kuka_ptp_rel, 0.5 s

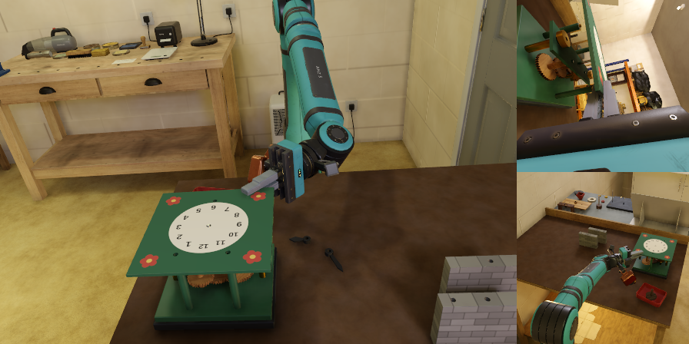R joints -14 -5 119 -109 56 -149, 740 -10 1044, 80 -60 0, 0 0 100, 4. Base. Camera 1335 164 1453, -83 -21 -51, -19 98 -10

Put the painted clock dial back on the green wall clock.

PTP_REL {A1 0.05, A2 0.44, A3 0.82, A4 -0.83, A5 0.39, A6 1.45}
GRIP(0.4)
